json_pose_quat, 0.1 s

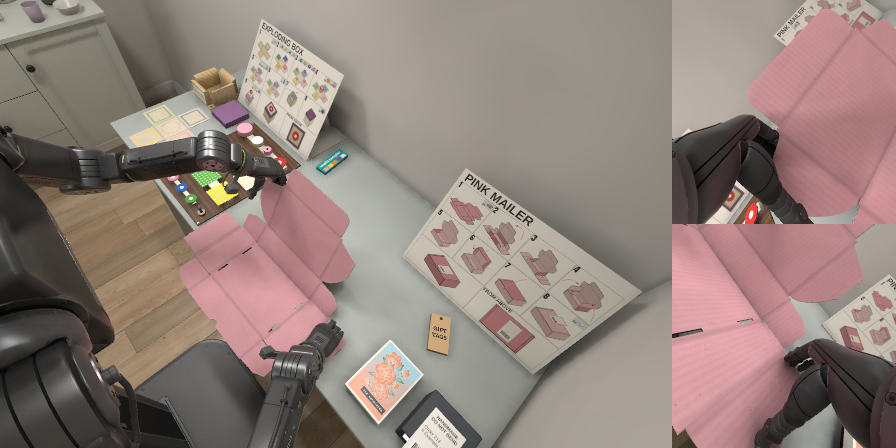R 375 -212 12, 4 1 -100, 95 32 4, 81, tips 9 -13 102, 18 89 104, 4 89 105, -11 90 102, -24 88 86. L 517 130 162, 13 -5 -99, -93 34 -14, 55, tips 11 26 95, 18 -45 103, 4 -38 98, -9 -36 95, -21 -43 89. Base. Camera 218 -381 858, 41 39 -82, 74 -67 5
{"right": {"position": [0.375, -0.212, 0.012], "rotation": [0.015, 0.584, 0.812, 0.015], "gripper": 0.081, "thumb": [0.009, -0.013, 0.102], "index": [0.018, 0.089, 0.104], "middle": [0.004, 0.089, 0.105], "ring": [-0.011, 0.090, 0.102], "little": [-0.024, 0.088, 0.086]}, "left": {"position": [0.517, 0.130, 0.162], "rotation": [0.039, -0.573, 0.817, -0.055], "gripper": 0.055, "thumb": [0.011, 0.026, 0.095], "index": [0.018, -0.045, 0.103], "middle": [0.004, -0.038, 0.098], "ring": [-0.009, -0.036, 0.095], "little": [-0.021, -0.043, 0.089]}, "base": [0.000, 0.000, 0.000]}

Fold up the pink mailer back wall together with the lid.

{"right": {"position": [0.373, -0.212, -0.001], "rotation": [0.007, 0.587, 0.810, 0.009], "gripper": 0.074, "thumb": [0.017, -0.006, 0.105], "middle": [0.001, 0.092, 0.107]}, "left": {"position": [0.460, 0.133, 0.176], "rotation": [0.047, -0.498, 0.861, -0.087], "gripper": 0.059, "thumb": [0.011, 0.025, 0.096], "index": [0.017, -0.058, 0.105], "middle": [0.004, -0.036, 0.097], "ring": [-0.009, -0.037, 0.095], "little": [-0.020, -0.041, 0.088]}}
